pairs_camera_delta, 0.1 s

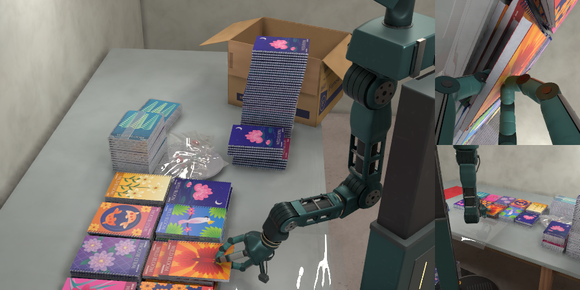R 10 325 1618, -88 33 35, -46 -78 -43, 6, tips 0 -23 152, 5 3 152, -5 3 152. Camera 1215, -1 -84 -54

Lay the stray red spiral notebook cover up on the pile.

position x=+1 y=+3 z=+2 rotation rx=-0.1 ry=+1.1 rz=-1.6 grip=+26 thumb thumb_x=+0 thumb_y=+29 thumb_z=-17 index index_x=-34 index_y=-20 index_z=-33 middle middle_x=+34 middle_y=-19 middle_z=-34
